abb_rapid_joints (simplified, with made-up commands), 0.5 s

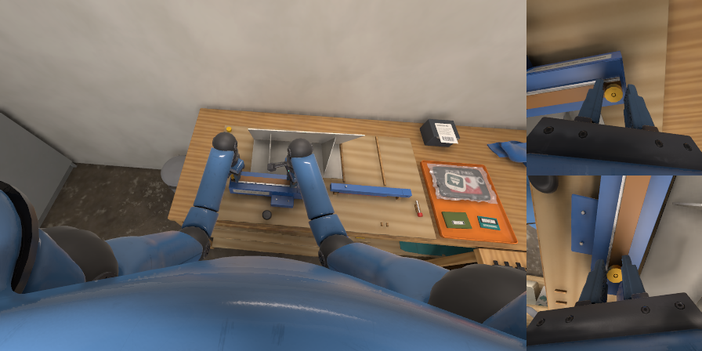R joints -19 13 85 0 -98 87, 494 -75 909, 0 0 -100, 93 37 0, 24. L joints -7 10 89 0 -99 -14, 497 163 909, 0 0 -100, 36 93 0, 32. Torso joints 805. Base. Camera 93 5 1711, 46 4 -89, 9 -100 0
T_ROB_R: MoveAbsJ [-18.7,13.1,85.1,0.0,-98.2,87.0], v10, fine, tool0;
T_ROB_R: g_MoveTo 24.5;
T_ROB_L: MoveAbsJ [-7.2,10.4,88.7,-0.1,-99.2,-13.9], v10, fine, tool0;
T_ROB_L: g_MoveTo 32.3;
Set_torso [804.9];
Set_base [0.0,0.0,0.0];

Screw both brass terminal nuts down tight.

T_ROB_R: MoveAbsJ [-18.0,15.0,82.4,0.2,-97.6,143.4], v30, fine, tool0;
T_ROB_R: g_MoveTo 18.5;
T_ROB_L: MoveAbsJ [-7.1,11.0,87.8,-0.1,-99.0,26.2], v10, fine, tool0;
T_ROB_L: g_MoveTo 19.3;
Set_base [0.0,0.1,0.0];
